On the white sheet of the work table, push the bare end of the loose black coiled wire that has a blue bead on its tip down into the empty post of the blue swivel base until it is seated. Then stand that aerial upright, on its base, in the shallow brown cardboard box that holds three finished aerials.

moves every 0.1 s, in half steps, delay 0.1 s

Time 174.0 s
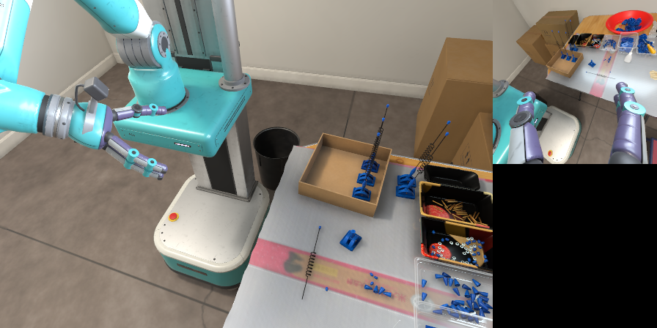C546 R458577345582555519511519402106t500437622i510562623m490562623e424515391

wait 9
R502500501497498501500t500501500i500499500m500499500
R512500498489492506500t500509500i500491500m500491500
R524498495479486513500t500512500i500488500m500488500
R535498495468480519500t500511499i500489499m500489499
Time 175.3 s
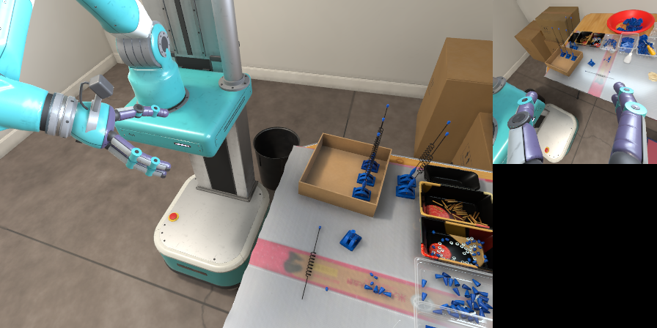C546 R460577345579558519514514402100t500442623i510556624m490556624e425514391

R539500494460476523500t500508499i500490499m500490499
R541502495458476524500t500506500i500489496m500489496
R541504495458476524500t500506500i500488492m500488492
R540506497458474524500t500506498i500486487m500486487
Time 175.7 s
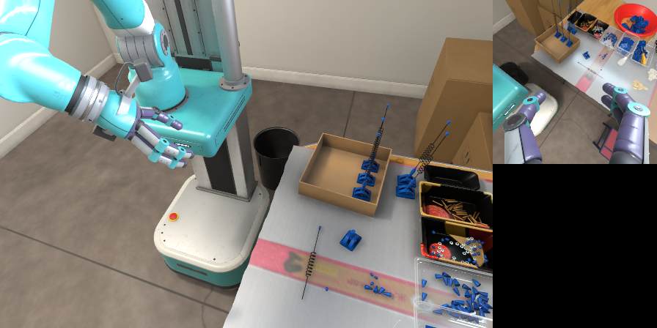C546 R468578343565575513530490405074t500453622i510541621m490541621e431511396

R540508497456474523500t500507495i500489489m500489489
R543510496457474521500t500508492i500490494m500490494
R543514496457474521500t500510489i500490498m500490498
R543518496455472520500t500511490
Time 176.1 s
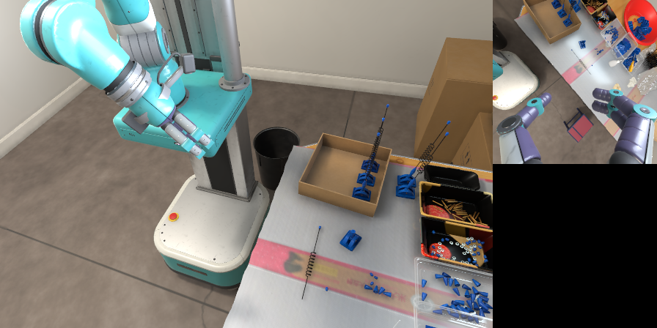C546 R475580343553585501549471418053t500461618i510528610m490528610e436508403

R543522496456472518500t500509494
R545526497457472519500t500506498i500495500m500495500
R549534496457470519500t500505500
R556548495460468518500t500509500
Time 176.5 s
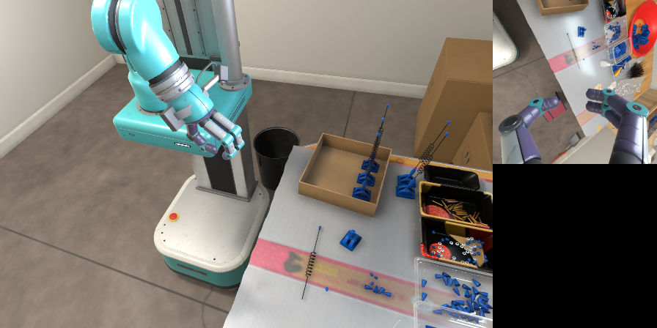C546 R484585341542589482569456442033t500473608i510520609m490520609e441507408

R561564495463466517500t500507499i500498499m500498499
R564584492473470517500t500503500i500499500m500499500
R566600488486476514500t500501499i500497499m500497499
R562610487502486510500t500505497i500494497m500494497
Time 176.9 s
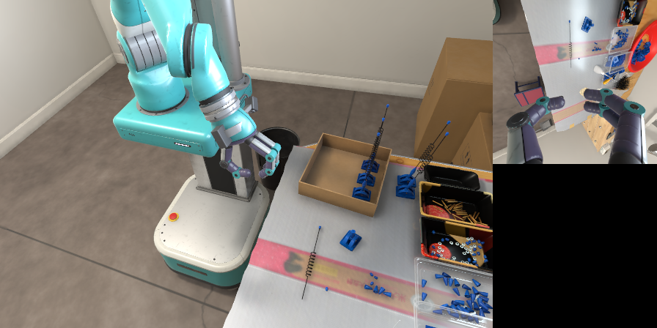C546 R499601340535588468586456474023t500480608i510517609m490517609e449510403

R555614486517494507500t500501500i500501500m500501500
R547606487524502504500
R536592487526506500500
R524568490522506498500
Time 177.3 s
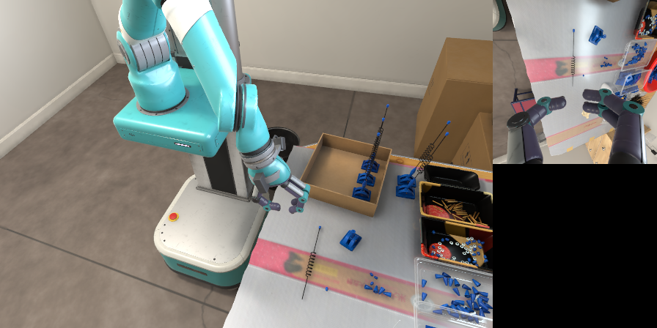C546 R510623337532593480589464473020t500482608i510517609m490517609e463524389

R514546493514504497500
R506522496507502499500
hold
R500500500
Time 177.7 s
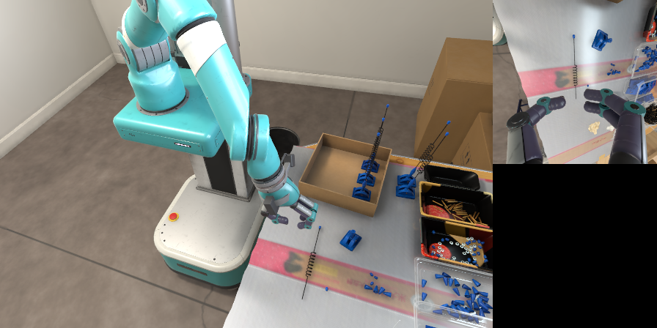C546 R513632336532594488588466468022t500481608i510518609m490518609e467533382

hold
hold
R508520486501502503500
R516540472501502507500
R522560463505500513500
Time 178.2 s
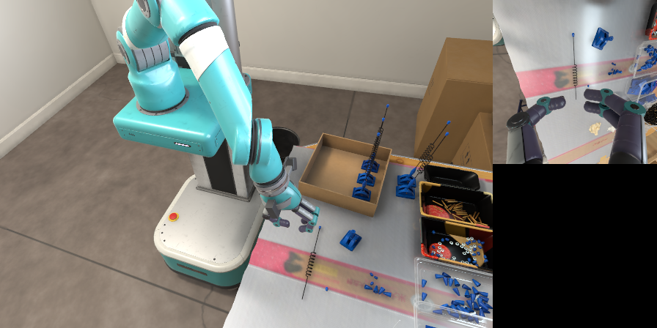C546 R514634334531594489588467467022t500481608i510518609m490518609e468535381

R524570462508500518500
R520576467507502520500
R517578475505502515500
R513568484501502507500
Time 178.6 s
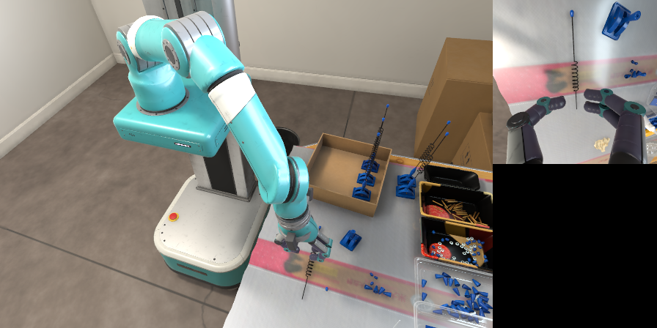C546 R518649327518598494592481465022t500481608i510518609m490518609e475554375

R510554491499500502500
R506538496
R505528498
R503520499
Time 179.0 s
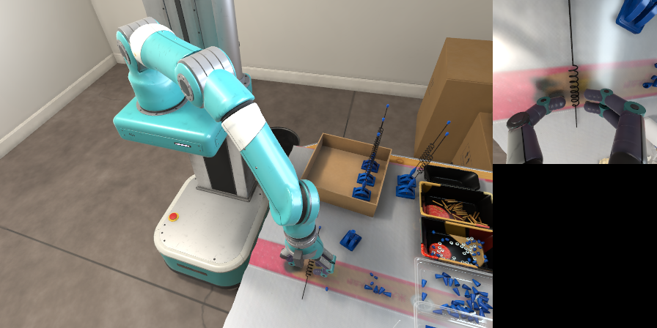C546 R520660325516599494592483465022t500481608i510518609m490518609e477568373

R503514499
R501508498
hold
hold
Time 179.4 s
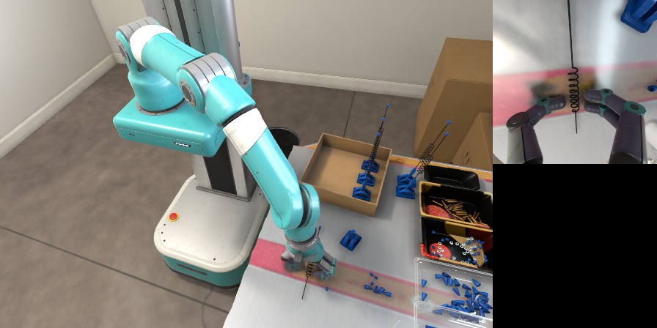C546 R520662325516599494592483465021t500482607i510518609m490518609e477571373

Rt500504501i500495500m500495500
hold
Ri500495500m500495500
Rt500503501i500495500m500495500
Rt500503501i500495500m500495500
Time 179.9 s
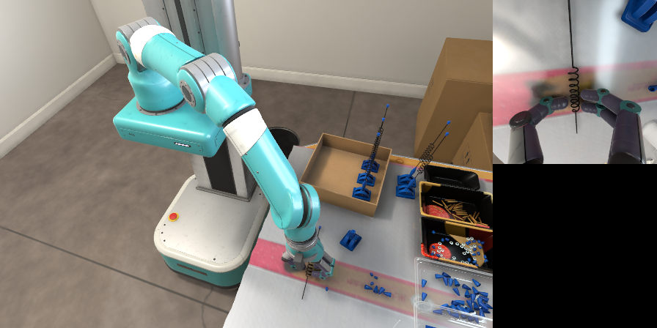C546 R520662325516599494592483465014t500485607i510513609m490513609e477571373

Rt500503501i500495500m500495500
Rt500498501i500499500m500499500
Rt500500499i500499499m500499499
Rt500501499i500498498m500498498
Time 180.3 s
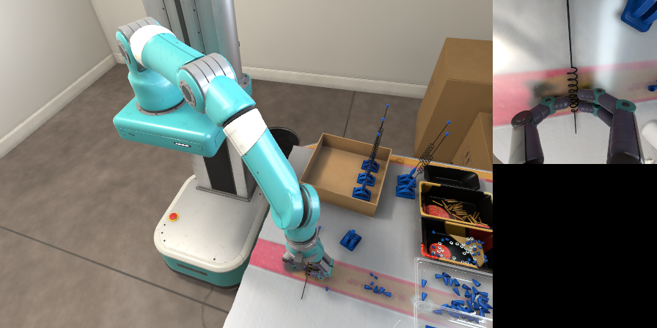C546 R520662325516599494592483465008t500487607i510510609m490510609e477571373

Rt500502500
hold
hold
R502492501t500502500
R502480501501502498500
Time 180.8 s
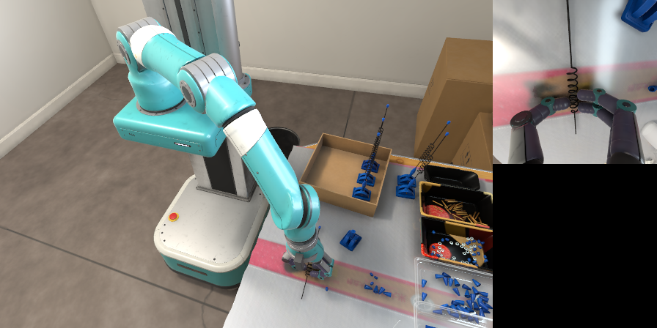C546 R520662325516598494592483465008t500487607i510510608m490510608e477571373

R500466500507504494500i500498500m500498500
R500456500514508486500t500503499i500497499
R502450501523512477500m500497499
R503446503529516471500t500504498i500496498m500496498
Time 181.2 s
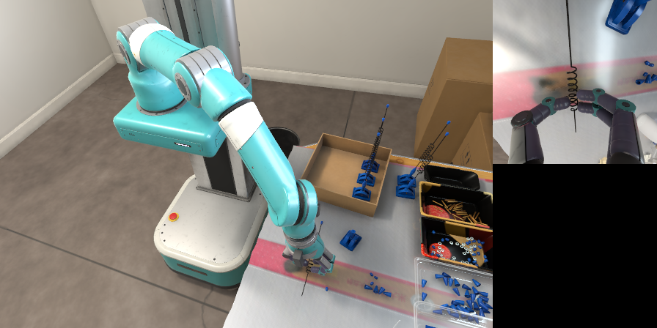C546 R521656325521598498590480461007t500487607i510509609m490509609e476567372

R507446505533518468500t500505498i500495498
R512448507535518467500t500506497m500495498
R516450509535518467500i500494498
R519452512533518466500t500507496i500494497m500494498
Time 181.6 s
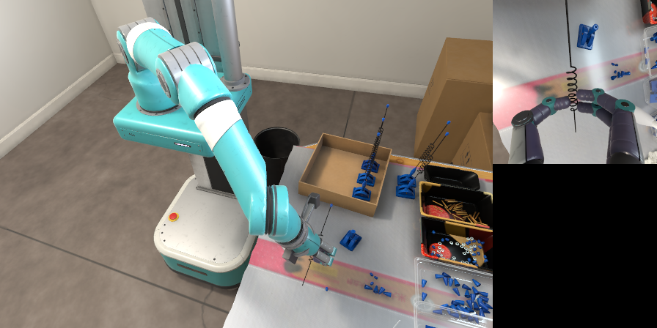C546 R523645327542590515579472445006t500488608i510509609m490509609e469563368

R523458514534518464500i500493496m500494497
R525462517534518464500
R529466519533518466500t500509495m500494496
R531468519533518466500
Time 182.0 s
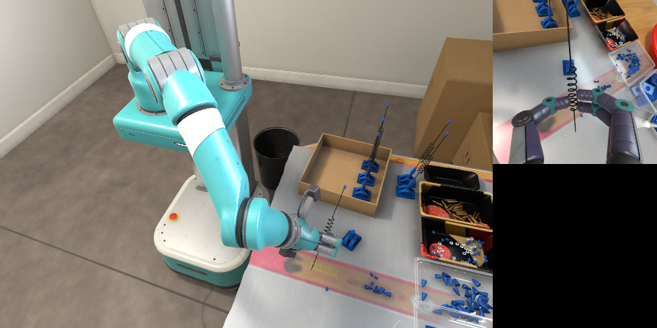C546 R527636329562574527565470430006t500488608i510508609m490508609e465564366

R532474522533518466500i500492495m500493496
R534478523533518466500t500510494i500491495m500492496
R535484525533518466500
R536488523533518466500
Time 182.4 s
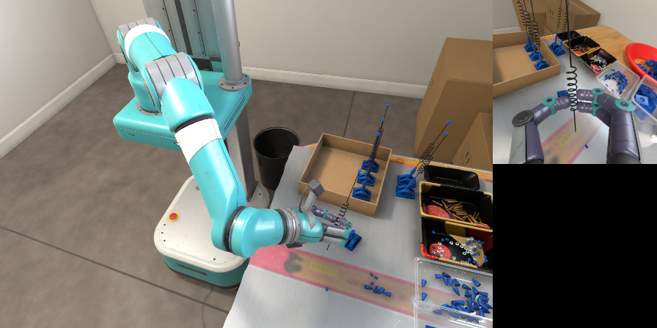C546 R536628334583546532546477414006t500488608i510508609m490508609e464566365

R534494523533518466500t500511493i500490494m500491495
R532500522533518466500
R527504520529516471500t500512492i500489493m500490494
R520506515523512477500
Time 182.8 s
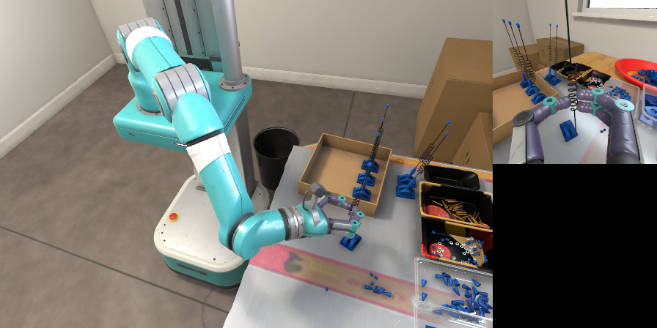C546 R543626339595517528530490405005t500488608i510508609m490508610e467572366

R513506510516510483500
R508506506511506489500t500513491i500488492m500489493
hold
hold
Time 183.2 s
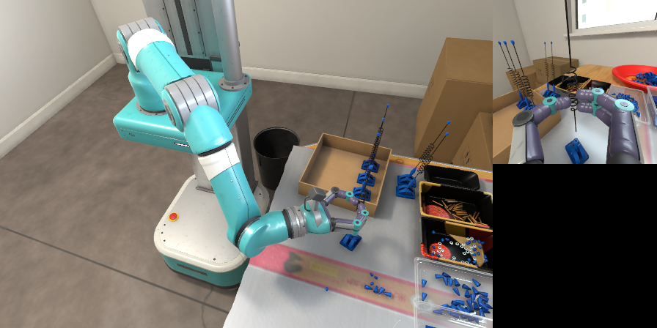C546 R546627341598501522522500402005t500488608i510508609m490508610e469577367

hold
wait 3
Rt500514490i500487491m500488493
hold
hold
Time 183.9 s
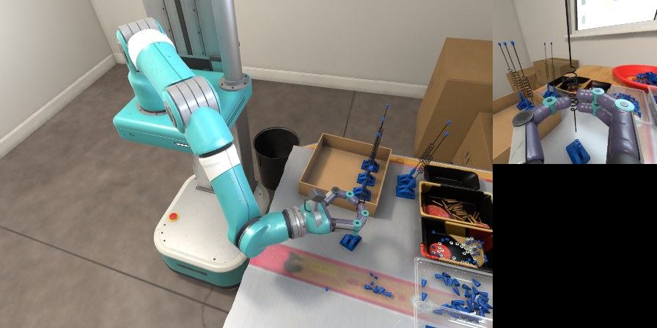C546 R547627341598501522522500402005t500488608i510508609m490508610e469578367

R498518499501500498500
R496536498
R498534499
R502520501
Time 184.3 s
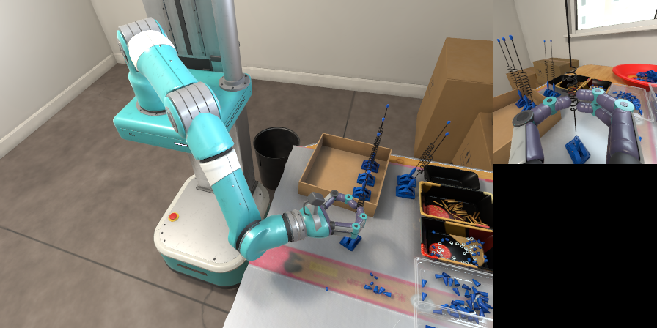C546 R546631341598500522522500402005t500488608i510508609m490508610e469582367

R503510503
R502508501
R500506500
R500506500
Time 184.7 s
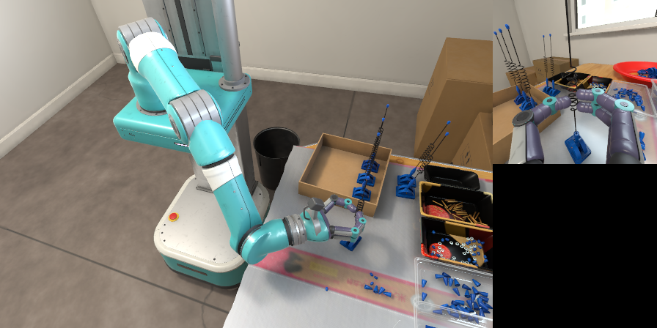C546 R547634341598500522522500402006t500488608i510508609m490508610e469586368

R500506500
R500506500
hold
hold
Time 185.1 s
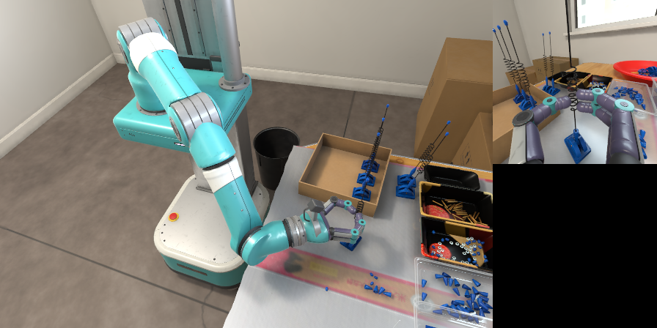C546 R547635341598500522522500402006t500488608i510508609m490508610e469587368

hold
R500504500
R500508500
R500510500
R500510500
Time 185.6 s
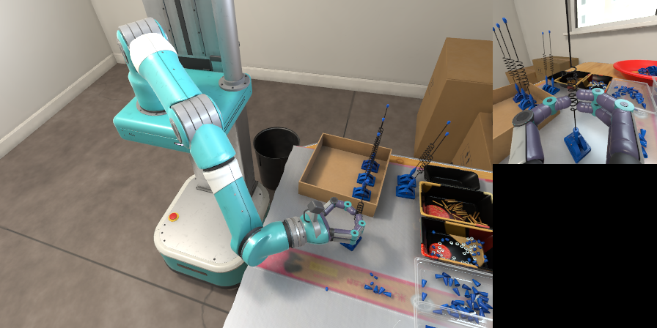C546 R547636341598500522522500402006t500488608i510508609m490508610e469588368

R500510500
R500508500
R500506500
R500508500i500487490m500489494
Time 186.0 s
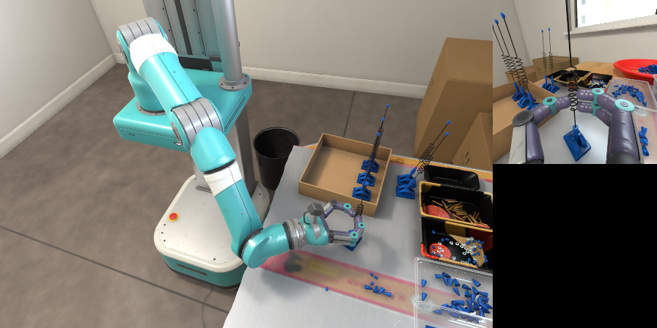C546 R547638341598499522522500402006t500488608i510508609m490508610e469590368

hold
hold
hold
R499502502
R499498502
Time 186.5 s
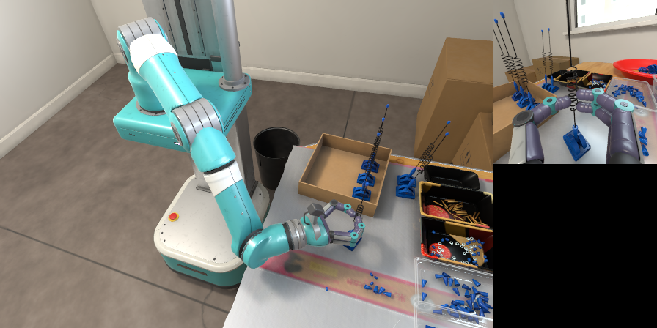C546 R547638341598499522522500402005t500488608i510508609m490508609e469591368

R500492500
R500488500
R500482500
R500482500
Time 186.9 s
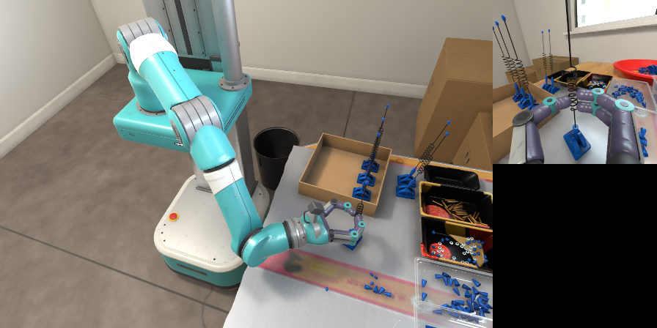C546 R547636341598500522522500402005t500488608i510508609m490508610e469589368

R500488500
hold
hold
R495474507
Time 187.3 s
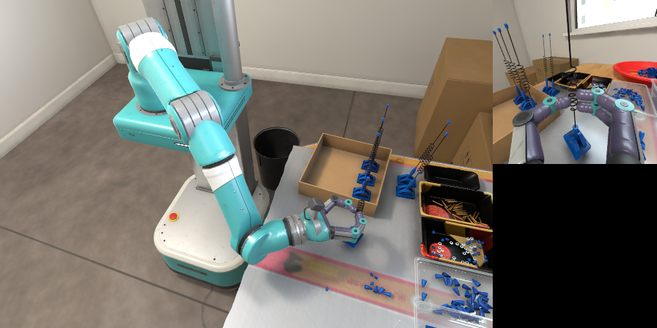C546 R547634341598500522522500402005t500488608i510508609m490508610e469586368

R489450517
R476438538
R467440558499500502500
R465450579
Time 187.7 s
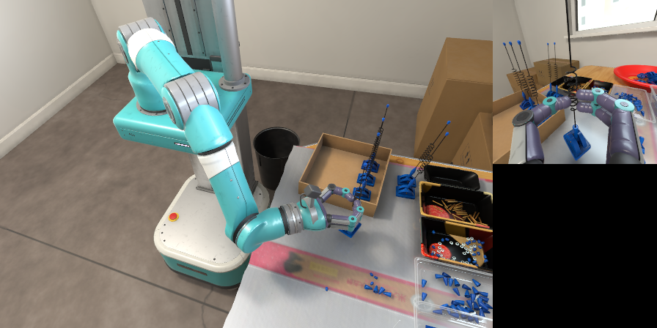C546 R544626345598500521521500402005t500488608i510508609m490508610e469573367

R468462593
R478476601
R491490606499496502500
R512510602
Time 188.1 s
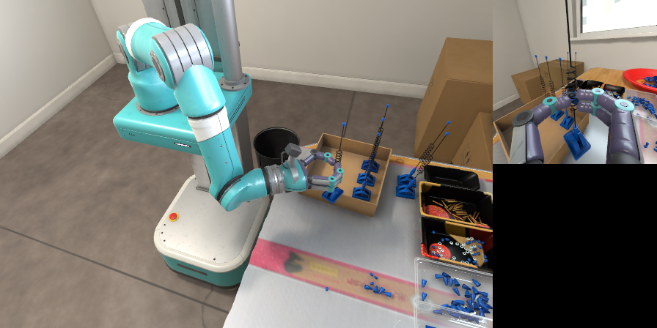C546 R538618363598501521521500402005t500488608i510508609m490508610e470555371

R528528594
R534548570
R531562545
R521560522500500500500
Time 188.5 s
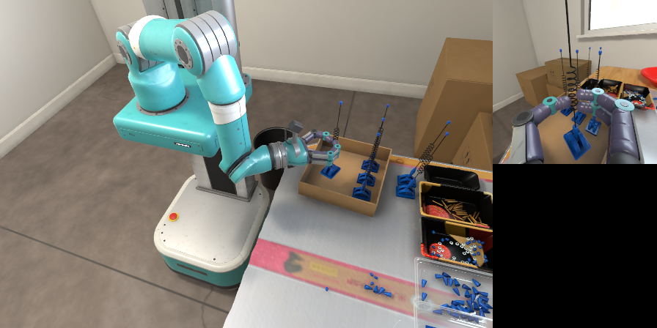C546 R542623383598502522522500402005t500488608i510508609m490508610e480557378

R511550509
R504538502
R500528500
R500520500t500514489m500490495
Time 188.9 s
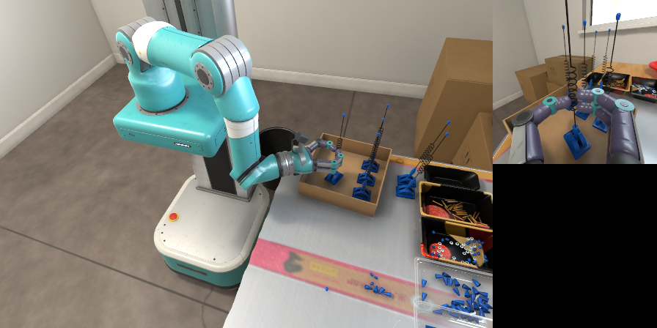C546 R545634385598502522522500402005t500488608i510508609m490508610e484567379

R500514500
hold
hold
hold
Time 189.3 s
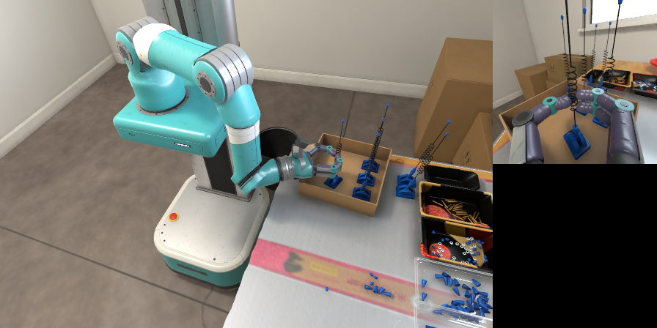C546 R545637385598502522522500402005t500488608i510508609m490508610e484571379

Rt500508495i500493496m500495498
Rt500500499i500499500m500499500
Rt500498500i500501500m500501500
Rt500497500i500503500m500503500
Rt500496500i500505500m500505500
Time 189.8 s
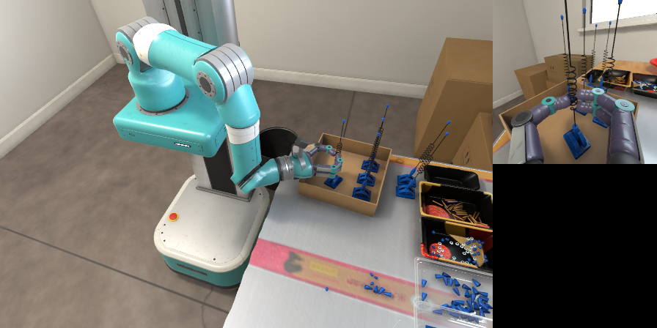C546 R545637385598502522522500402007t500487608i510509609m490509610e484570379

Rt500493500i500509500m500509500
Rt500494500i500509500m500509500
hold
Rm500504499
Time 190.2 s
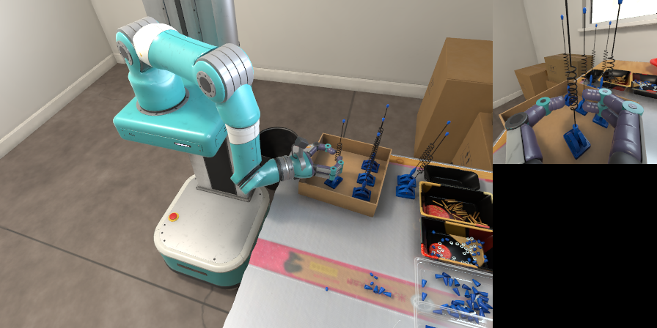C546 R545637385598502522522500402022t500480608i510517609m490517610e484570379

hold
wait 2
R492500499
R478496495
R461490490
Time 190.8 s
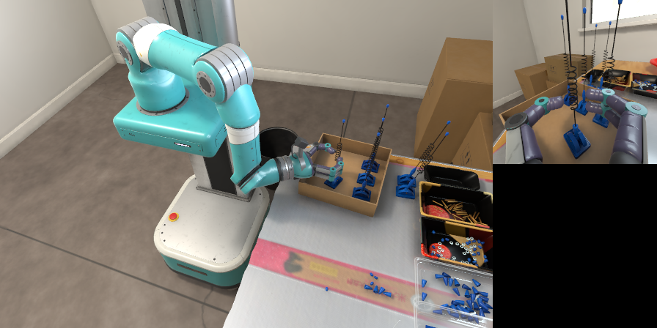C546 R545637385598502522522500402026t500479608i510519609m490520609e484570378

R443482487
R431468484
R424450484
R429442484
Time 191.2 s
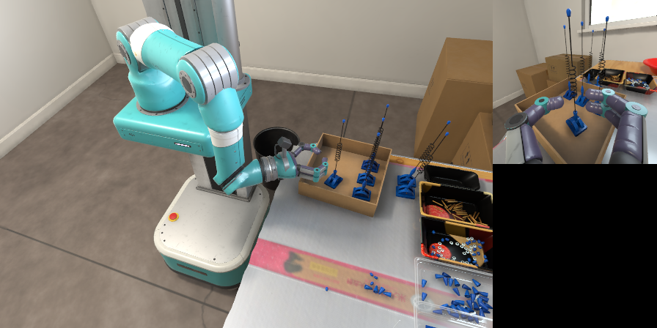C546 R534633383598502521521500402026t500479608i510520609m490520609e477566373

R443442487
R462456493
R484478498
hold
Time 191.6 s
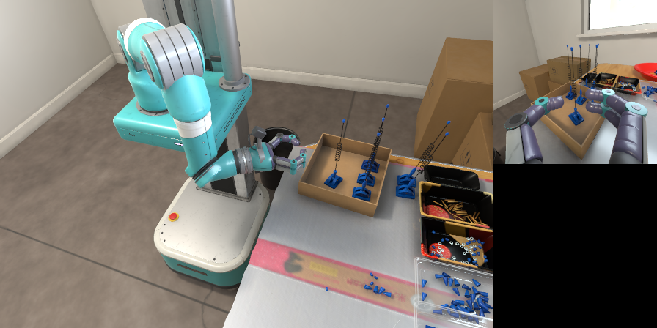C546 R521622380598502521521500402026t500479608i510520609m490520609e466555369

hold
hold
hold
hold
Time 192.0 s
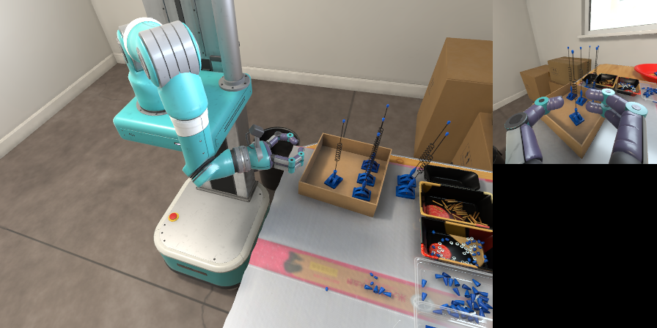C546 R521621380598502522522500402026t500479608i510520609m490520609e465554369

hold
hold
hold
hold
